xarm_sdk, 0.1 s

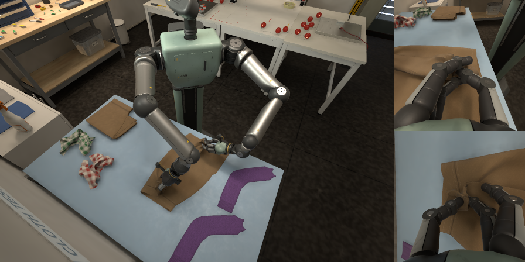R 602 -265 857, -1 -54 -84, -81 50 -31, 0, tips 0 0 139, 23 49 147, 0 13 150, -23 50 147. L 409 19 892, -60 -71 -38, -72 68 -12, 0, tips 0 0 140, 23 14 139, 0 -13 150, -23 11 140. Base. Camera 996 -150 1824, -59 12 -80, 19 98 0
right.set_servo_cartesian([601.9, -265.2, 857.2, -160.1, -26.3, -130.5])
right.set_gripper_position(0)
right.move_thumb(0.0, -0.3, 139.0)
right.move_index(23.0, 49.4, 146.8)
right.move_middle(0.0, 13.2, 149.9)
right.move_ring(-23.0, 49.6, 146.9)
left.set_servo_cartesian([408.6, 19.2, 891.9, -162.2, -66.2, -149.5])
left.set_gripper_position(0)
left.move_thumb(0.0, 0.2, 139.7)
left.move_index(23.0, 14.1, 139.4)
left.move_middle(0.0, -13.3, 150.0)
left.move_ring(-23.0, 11.1, 140.0)
base.move(0.0, 0.0, 0.0)

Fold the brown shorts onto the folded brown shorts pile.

right.set_servo_cartesian([606.2, -260.2, 850.8, -159.5, -27.1, -130.3])
right.move_thumb(0.0, 15.3, 128.4)
right.move_index(23.0, 49.6, 147.1)
right.move_middle(0.0, -13.1, 137.9)
right.move_ring(-23.0, 49.6, 147.0)
left.set_servo_cartesian([414.0, 26.5, 879.8, -160.6, -68.4, -151.1])
left.move_thumb(0.0, -14.1, 130.3)
left.move_index(23.0, 14.3, 139.0)
left.move_middle(0.0, 13.6, 137.7)
left.move_ring(-23.0, 11.3, 139.3)
base.move(0.1, 0.1, 0.0)
